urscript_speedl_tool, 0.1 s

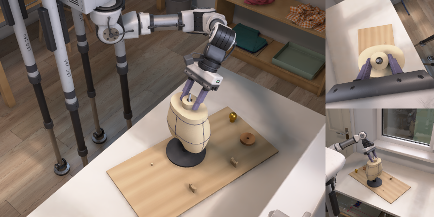R 86 859 877, -41 85 -34, -65 0 76, 45. Base. Camera 1121, 0 71 70, 100 0 0

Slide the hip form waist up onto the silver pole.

speedl(in_tool([0.000, 0.000, 0.000, 0.00, 0.00, 0.00]), a=5)
rq_move(106)
set_base([0.000, 0.000, 0.00])
